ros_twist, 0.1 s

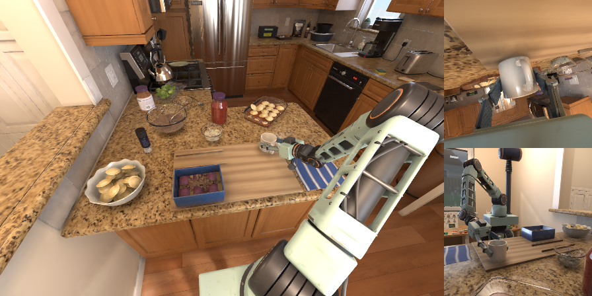R 616 -223 974, 85 31 -42, -34 94 1, 76. Base. Camera 2 122 1552, 72 -12 -68, -16 -99 0

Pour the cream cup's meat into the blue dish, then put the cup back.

twist: {linear: {x: 0.000, y: 0.000, z: 0.000}, angular: {x: 0.00, y: 0.00, z: 0.00}}
gripper: {position: 0.066}
cmd_vel: {linear: {x: 0.000, y: 0.000}, angular: {z: 0.00}}
